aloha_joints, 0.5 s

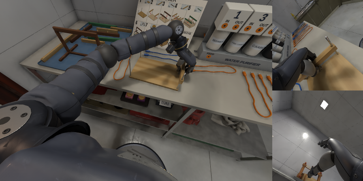R joints 137 20 -66 101 22 -77 69, 418 17 723, 98 20 -2, 1 6 100, 96, tips 15 -12 123, 21 106 124, 4 106 125, -13 107 122, -28 104 102. L joints 77 14 -68 66 96 -75 -46, 586 -26 45, 0 1 -100, 5 100 1, 3, tips 15 -37 124, 21 -55 125, 4 -56 125, -12 -54 121, -28 -54 110. Torso joints 558. Base. Head 25 55. Camera 116 30 459, 52 24 -82, 42 -91 0
[1.336, 0.249, -1.195, 1.157, 1.681, -1.313, -0.804, 0.04, 0.015, -0.037, 0.124, 0.021, -0.055, 0.125, 0.004, -0.056, 0.125, -0.012, -0.054, 0.121, -0.028, -0.054, 0.110, 2.397, 0.349, -1.160, 1.761, 0.390, -1.343, 1.212, 1.00, 0.015, -0.012, 0.123, 0.021, 0.106, 0.124, 0.004, 0.106, 0.125, -0.013, 0.107, 0.122, -0.028, 0.104, 0.102, 0.558, 0.000, 0.000, 0.000, 0.429, 0.961]

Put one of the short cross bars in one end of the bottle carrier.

[1.338, 0.248, -1.195, 1.155, 1.680, -1.313, -0.806, 0.00, 0.016, -0.043, 0.123, 0.021, -0.053, 0.125, 0.004, -0.054, 0.125, -0.012, -0.050, 0.121, -0.028, -0.053, 0.109, 2.398, 0.348, -1.159, 1.755, 0.391, -1.340, 1.209, 1.00, 0.015, -0.012, 0.123, 0.021, 0.106, 0.124, 0.004, 0.106, 0.125, -0.013, 0.107, 0.122, -0.028, 0.104, 0.102, 0.549, 0.000, 0.000, 0.000, 0.431, 0.959]
